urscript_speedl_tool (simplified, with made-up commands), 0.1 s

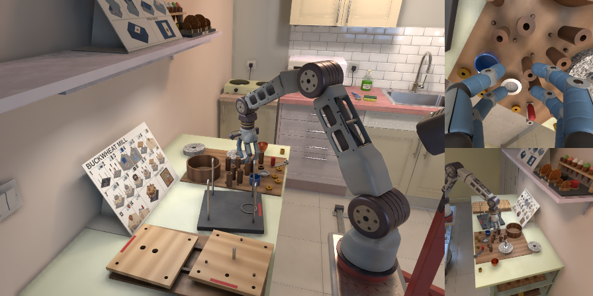R 124 629 1235, 6 100 7, -43 -3 90, 34, tips 18 -25 147, 18 25 146, -18 25 146, -18 -25 146. Base. Camera 746, 1 43 90, 100 -1 0

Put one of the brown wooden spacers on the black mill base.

speedl(in_tool([0.008, -0.002, 0.009, 0.17, 0.05, 1.57]), a=5)
rq_move(187)
set_thumb([0.000, 0.000, 0.000])
set_index([0.000, 0.000, 0.000])
set_middle([0.000, 0.000, 0.000])
set_ring([0.000, 0.000, 0.000])
set_base([0.000, 0.000, 0.00])
